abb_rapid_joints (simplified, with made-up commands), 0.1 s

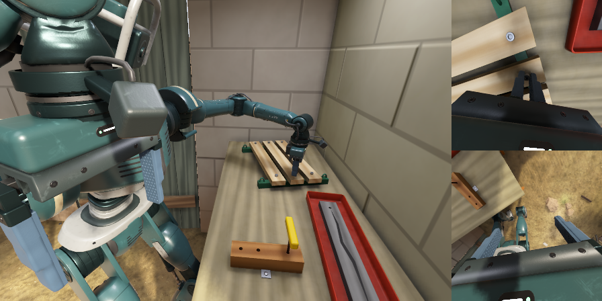R joints 126 60 -84 116 -56 113 -116, 320 -252 1161, 0 0 -100, 0 -100 0, 110. L joints 75 75 -80 93 -95 86 -163, 437 452 882, 0 1 -100, -2 -100 -1, 12. Torso joints 363. Base. Camera 496 -360 1322, -38 83 -41, 91 42 0
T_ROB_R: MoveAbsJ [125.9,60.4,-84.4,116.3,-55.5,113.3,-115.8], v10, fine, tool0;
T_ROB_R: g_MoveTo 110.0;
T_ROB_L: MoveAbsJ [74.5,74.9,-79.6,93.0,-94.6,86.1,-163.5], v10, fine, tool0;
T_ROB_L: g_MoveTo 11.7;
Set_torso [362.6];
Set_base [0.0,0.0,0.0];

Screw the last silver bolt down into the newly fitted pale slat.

T_ROB_L: MoveAbsJ [74.6,74.9,-79.5,93.0,-94.6,86.2,-163.5], v10, fine, tool0;
T_ROB_L: g_MoveTo 21.7;
Set_base [-0.2,0.0,0.0];
